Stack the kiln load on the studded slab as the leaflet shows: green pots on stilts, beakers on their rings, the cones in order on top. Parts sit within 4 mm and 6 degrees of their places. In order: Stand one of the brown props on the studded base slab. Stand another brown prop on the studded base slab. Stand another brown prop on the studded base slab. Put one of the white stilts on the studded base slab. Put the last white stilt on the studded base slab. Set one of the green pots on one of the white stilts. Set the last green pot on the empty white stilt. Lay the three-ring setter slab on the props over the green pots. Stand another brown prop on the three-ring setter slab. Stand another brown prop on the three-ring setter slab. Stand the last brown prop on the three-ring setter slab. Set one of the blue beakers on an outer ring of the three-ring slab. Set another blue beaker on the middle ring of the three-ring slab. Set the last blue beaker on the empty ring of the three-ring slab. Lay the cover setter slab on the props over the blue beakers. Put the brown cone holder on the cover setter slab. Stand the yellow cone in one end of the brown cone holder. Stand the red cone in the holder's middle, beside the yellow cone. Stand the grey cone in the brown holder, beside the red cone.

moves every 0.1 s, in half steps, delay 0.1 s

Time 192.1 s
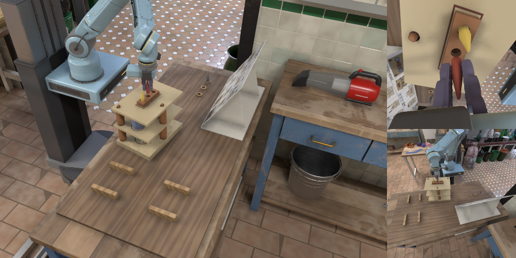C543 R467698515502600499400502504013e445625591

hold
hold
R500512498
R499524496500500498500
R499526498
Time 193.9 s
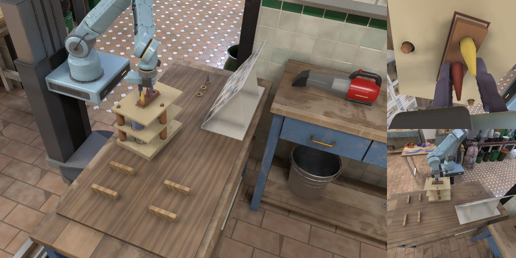C543 R467706515502600500400502505026e447628589

R506470499
R506448499
R507436504e483482510
R518454529e492486527
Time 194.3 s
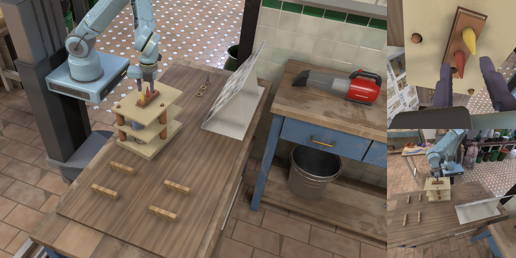C543 R468695515503600500400503505034e444625591

R534484555e500494543
R547512572
R551528582
R554538586
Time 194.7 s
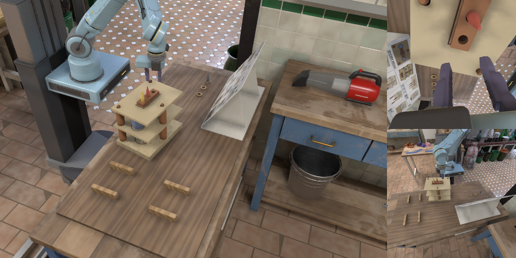C543 R478696530502600500400502505034e445624602

R554538586
R552538584e519520560
R552538586e521524560
R554538584
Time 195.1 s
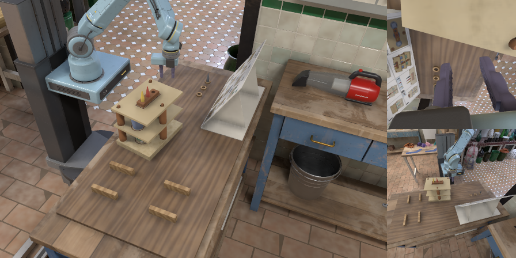C543 R489705549502600500400502505034e449628615

R552538584
R552540586
R554540586
R554540586502500500500e518540554
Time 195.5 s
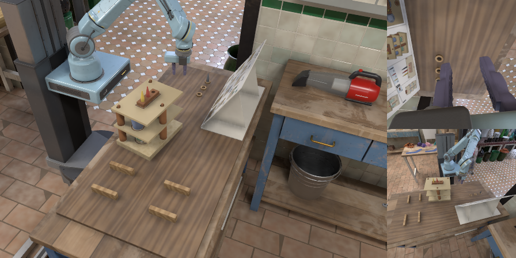C543 R501713567502600500400502505034e453634627

R552538584
R552540584
R552540584500500500500
R552542584
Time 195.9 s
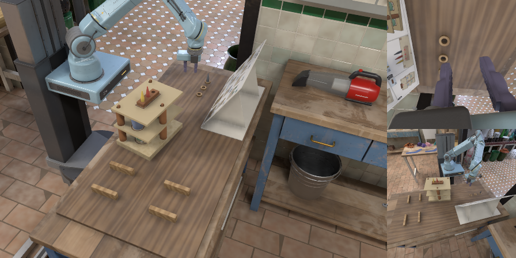C543 R513722586501600500400501505034e456644638

R552542584
R550542584e515552542
R550542584
R549544579
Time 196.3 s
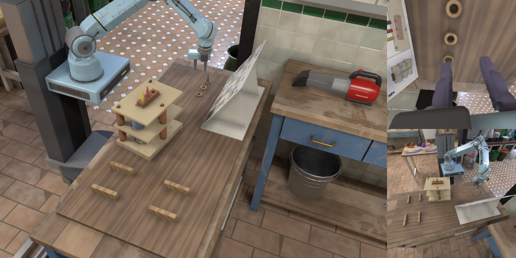C543 R524731604501600500400501505034e460655647

R545544572
R533538553
R519530533
R509514514
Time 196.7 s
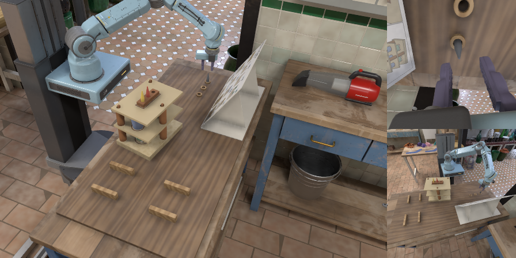C543 R532739616501600500400501505034e462664651

R503504505
hold
hold
R497512497
R493526494498500501500
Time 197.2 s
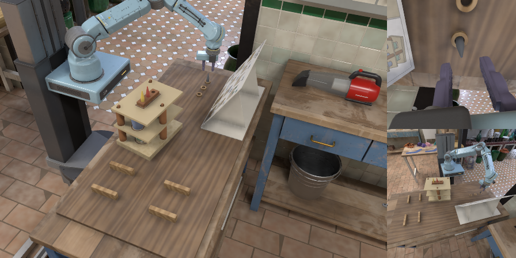C543 R532740617501600501400501505034e462664651

R493544496
R496552499500500500489e508532510
R498548500
R496536499
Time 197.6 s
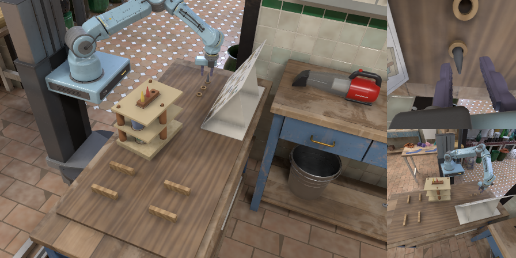C543 R531750616501600500400501505029e464670652

R496526499
R496520499
R498510500
hold
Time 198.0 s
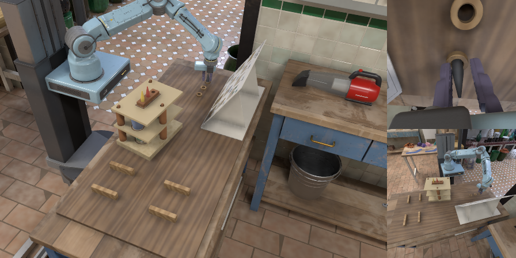C543 R530755616501600500400501505023e465672653

hold
R500500500500500500487
hold
hold
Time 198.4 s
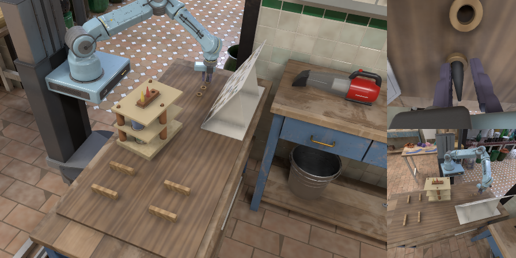C543 R530755616501600500400501505016e465672653

hold
hold
R500500500500500500496
hold
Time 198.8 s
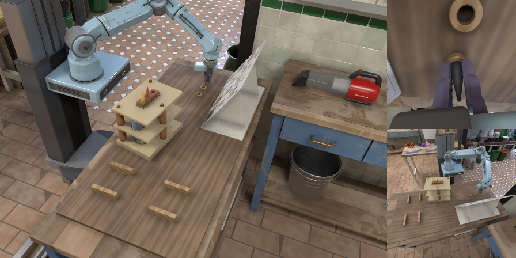C543 R530755616501600500400501505013e465672653

hold
R500482500
R499464498
R488452481
R475448457
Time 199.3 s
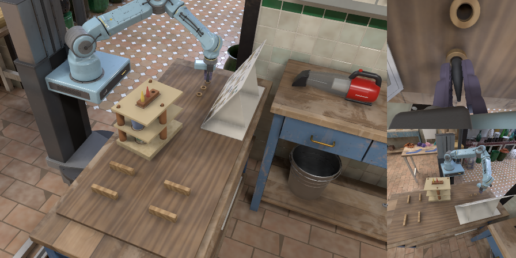C543 R530750615501600500400501505013e463667652

R463446438
R456446426e487448474
R452448423
R452450423
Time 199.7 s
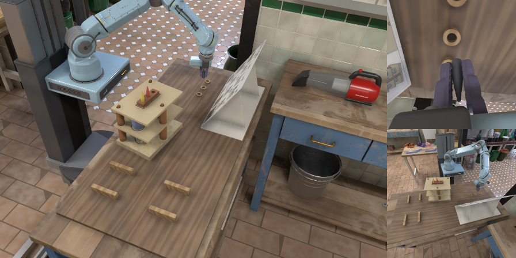C543 R521739601501600500400501505013e460656646

R453450421
R453450421
R453450421
R451450421e485458459
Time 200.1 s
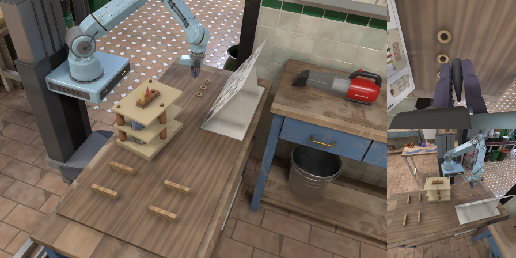C543 R510728585501600500400501505013e457644637

R451450421
R453450421
R453450421
R452452423
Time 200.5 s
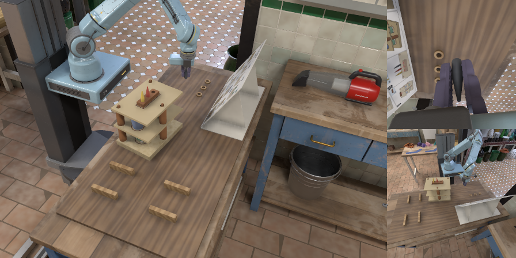C543 R500717567501600500400501505013e453635626

R452452423
R451452421e485474451
R451454421
R453456419
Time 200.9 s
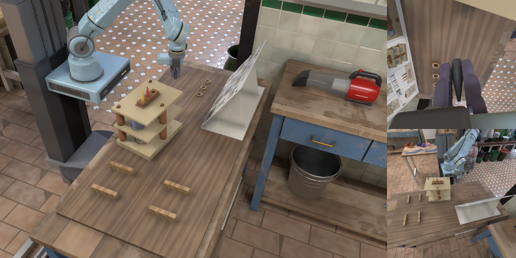C543 R489706550501600500400501505013e449628615

R452458417
R449462418500500502500
R451470421
R454482426e495498450
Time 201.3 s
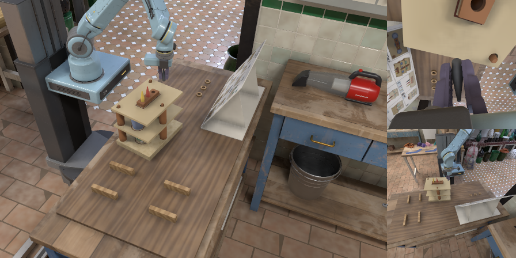C543 R478697532501600500400501505013e445624602

R466500445
R481516469
R493514488
hold
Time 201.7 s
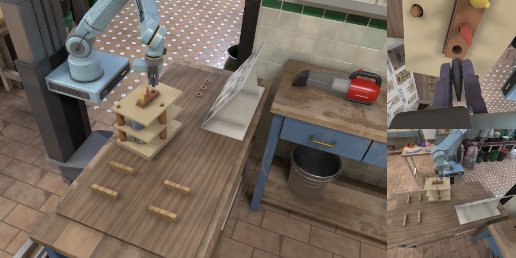C543 R471698522501600500400501505013e446625596

hold
hold
hold
hold
R500514498501500496500
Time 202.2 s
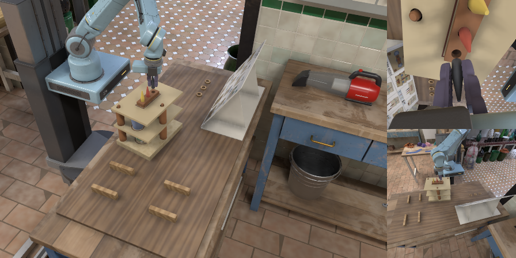C543 R471698522501600499400501505013e446625596

R500526498503500495500
R499526498503500497500
R500522500500500498500
R500520500
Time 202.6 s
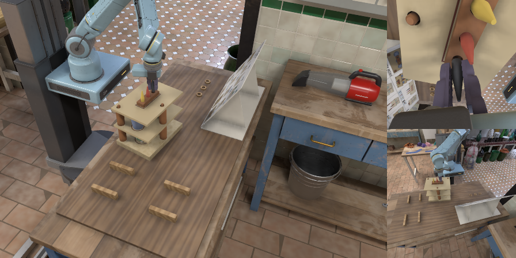C543 R471703522503600501400503505013e447626595

R500516500
R500510500
hold
hold
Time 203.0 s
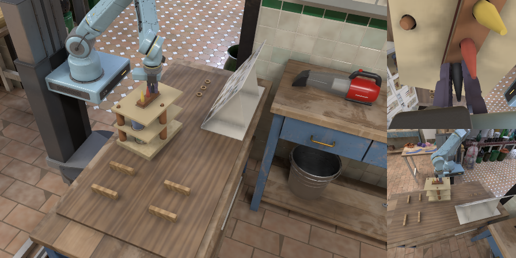C543 R471706522504600501400503505013e448627594

R500502500500500500513
hold
hold
hold
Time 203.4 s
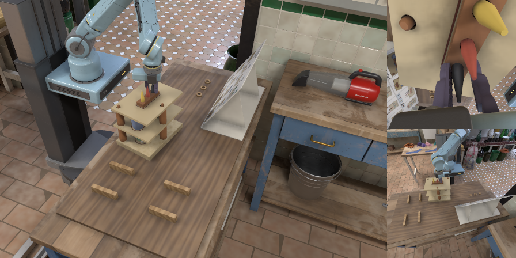C543 R471706522503600501400503505026e448627594

hold
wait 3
R504488499
R506474499
R504456499
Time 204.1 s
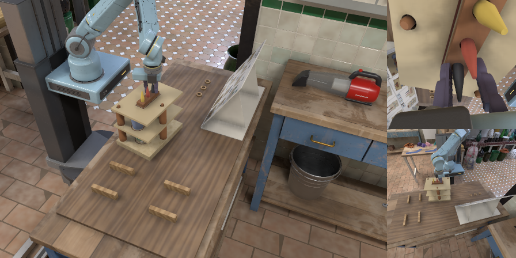C543 R472704521504600501400504505026e447626594

R501440502500500500540
R494426507500500500540e473474512
R485420513500500500540e465470517
R480420516500500500537e457468517
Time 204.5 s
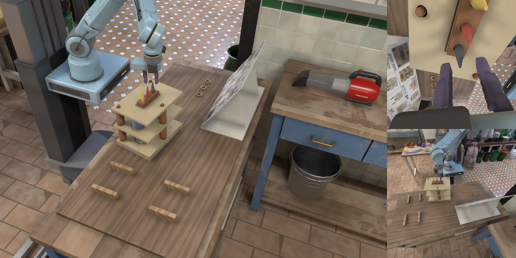C543 R471690522504600501400504505041e441621597

R477424517e456468514
R482442514
R489462510
R497480505
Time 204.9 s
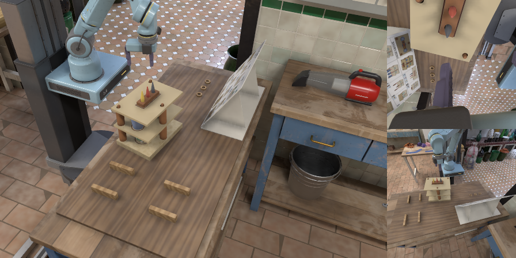C543 R467676526504600500400504505072e433615600

hold
hold
hold
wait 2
R500502500
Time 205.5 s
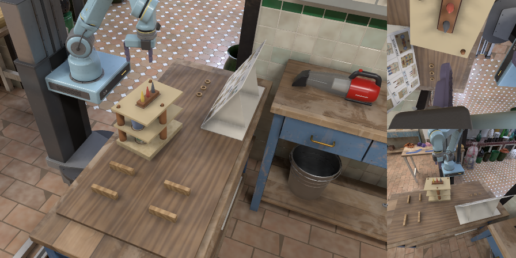C543 R467674526504600501400503505072e432615600

hold
hold
hold
hold
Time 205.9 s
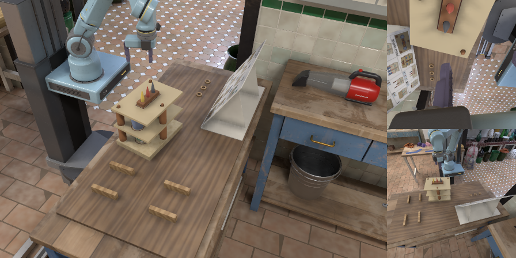C543 R467674526504600501400503505072e433615600

hold
hold
hold
hold
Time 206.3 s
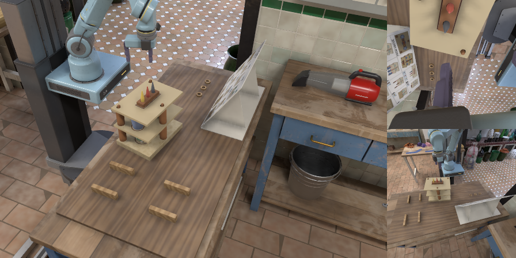C543 R467674526504600501400503505072e433615600

done
